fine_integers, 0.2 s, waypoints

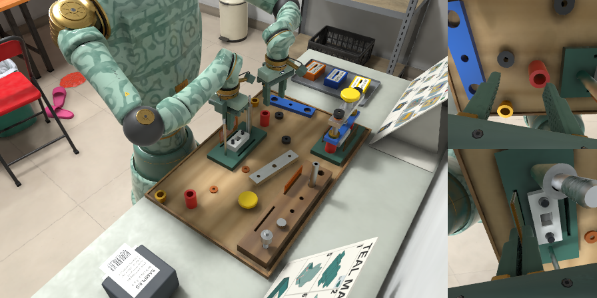R 352 -17 82, 0 0 -100, 100 0 0, 3. L 409 148 108, 0 0 -100, -26 -97 0, 54. Base. Camera 870 -676 822, -45 54 -71, 79 61 -4
35178,-1716,8226,22175,22189,-19,275,40891,14779,10792,-31123,4061,-16,5352,0,0,0

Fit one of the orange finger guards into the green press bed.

35189,-1774,7983,22039,22054,-333,0,40894,14773,10784,-31122,4061,-13,5352,20,-17,3
